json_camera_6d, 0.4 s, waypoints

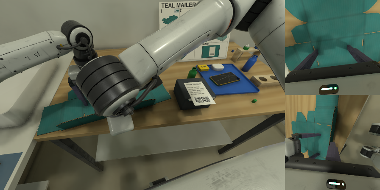R -80 56 400, -15 26 95, 29 93 -21, 0. L -172 14 505, 0 66 75, 95 -24 21, 128. Base. Head -17 49. Camera 402, 0 -66 -75
{"right": {"position": [-0.080, 0.056, 0.400], "rotation": [0.946, -0.245, 0.211, 0.288, 0.934, -0.210], "gripper": 0.000}, "left": {"position": [-0.172, 0.014, 0.505], "rotation": [-0.322, -0.714, 0.621, 0.947, -0.243, 0.212], "gripper": 0.128}, "base": [0.000, 0.000, 0.000], "head": [-0.299, 0.851]}

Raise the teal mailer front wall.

{"right": {"position": [-0.094, 0.033, 0.436], "rotation": [0.946, -0.245, 0.210, 0.288, 0.935, -0.207], "gripper": 0.000}, "left": {"position": [-0.172, 0.024, 0.516], "rotation": [-0.320, -0.710, 0.628, 0.947, -0.241, 0.210], "gripper": 0.128}, "base": [0.000, 0.000, 0.000], "head": [-0.298, 0.851]}
